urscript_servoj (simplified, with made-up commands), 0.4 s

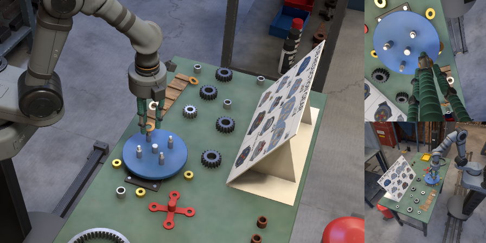R joints -6 -29 11 126 -13 50 91, 441 172 105, 0 1 -100, -94 -34 0, 36. Torso joints 752. Base. Camera 863 -792 1135, -23 68 -70, 94 35 3
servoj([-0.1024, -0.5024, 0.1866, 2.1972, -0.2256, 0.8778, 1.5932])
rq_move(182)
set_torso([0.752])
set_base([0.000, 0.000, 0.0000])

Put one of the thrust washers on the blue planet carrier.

servoj([-0.0978, -0.5005, 0.1869, 2.2039, -0.2294, 0.8747, 1.5922])
rq_move(191)
